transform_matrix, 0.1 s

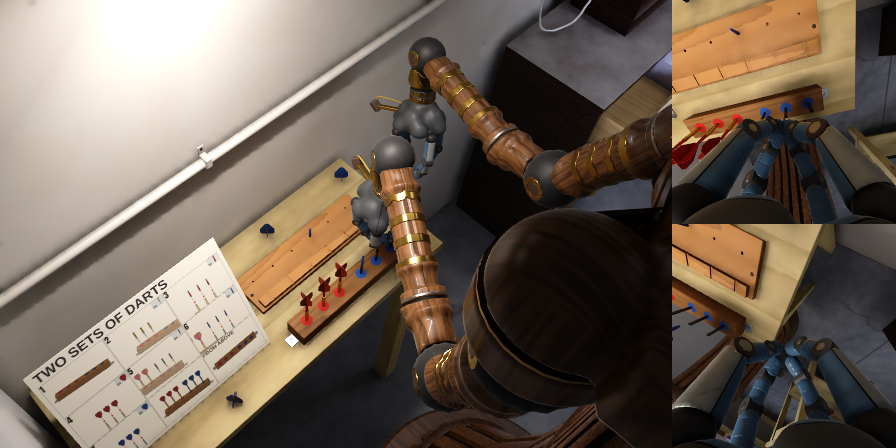R 610 -303 109, -27 28 -92, -40 -90 -16, 14, tips 0 -16 179, 16 0 179, 0 17 179, -16 0 179. L 523 -81 144, 2 0 -100, 51 -86 0, 0, tips 0 9 179, 9 0 178, 0 -9 179, -10 0 179. Base. Camera 46 576 1431, 37 -40 -84, -70 -71 3
right matrix: 0.876 -0.397 -0.273 0.610 -0.322 -0.904 0.279 -0.303 -0.358 -0.157 -0.921 0.109; gripper: 0.014; thumb: 0.000 -0.016 0.179; index: 0.016 0.000 0.179; middle: 0.000 0.017 0.179; ring: -0.016 0.000 0.179
left matrix: 0.860 0.510 0.016 0.523 0.510 -0.860 0.005 -0.081 0.016 0.004 -1.000 0.144; gripper: 0.000; thumb: 0.000 0.009 0.179; index: 0.009 0.000 0.178; middle: 0.000 -0.009 0.179; ring: -0.010 0.000 0.179
base: 0.000 0.000 0.000

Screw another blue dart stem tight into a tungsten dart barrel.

right matrix: 0.877 -0.396 -0.272 0.610 -0.323 -0.905 0.278 -0.302 -0.356 -0.156 -0.921 0.109; ring: -0.017 0.000 0.179
left matrix: 0.860 0.511 0.002 0.519 0.511 -0.860 -0.002 -0.082 0.001 0.003 -1.000 0.138; thumb: 0.000 0.000 0.174; index: -0.004 0.000 0.170; middle: 0.001 0.006 0.170; ring: 0.002 -0.001 0.172
